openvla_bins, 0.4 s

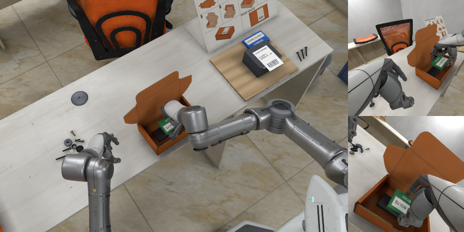R -13 23 1358, -2 42 91, -59 -74 33, 36, tips 13 14 134, 16 85 136, 7 49 68, -11 46 60. L -200 123 1247, 43 35 83, 19 86 -47, 31, tips 13 -18 134, 16 -83 136, 7 -47 80, -11 -44 71. Base. Camera 1302, -1 -47 -88

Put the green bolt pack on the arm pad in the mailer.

122 135 160 119 134 125 51 127 128 128 128 128 128 128 128 128 128 128 128 128 128 128 128 128 128 76 128 128 128 128 128 128 128 128 128 128 128 128 128 128 128
